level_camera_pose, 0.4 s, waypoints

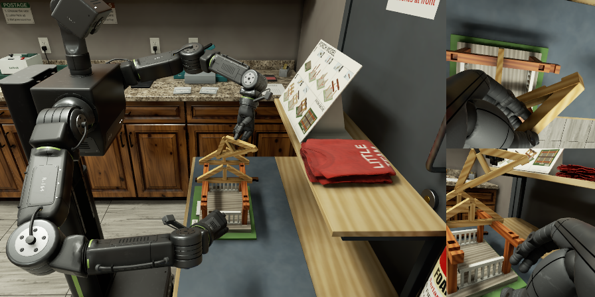R -38 604 634, -15 76 63, 76 -32 56, 25, tips 12 21 104, 20 58 105, 5 58 105, -8 34 56, -18 33 50. L 49 465 874, -54 38 -75, -29 -92 -26, 13, tips 13 -28 105, 17 -54 108, 3 -53 106, -8 -34 56, -18 -33 50. Base. Camera 812, 0 50 87, 100 0 0
R491651408485576563576468556025t500500500i500500500m500500500r500500500l500500500 L512616468446538425471408474013t500500500i500500500m500500500r500500500l500500500 B500500500

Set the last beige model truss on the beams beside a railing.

Rr499500500 L512623456469525408512405470000t500496499i500502499m500503499r500500499
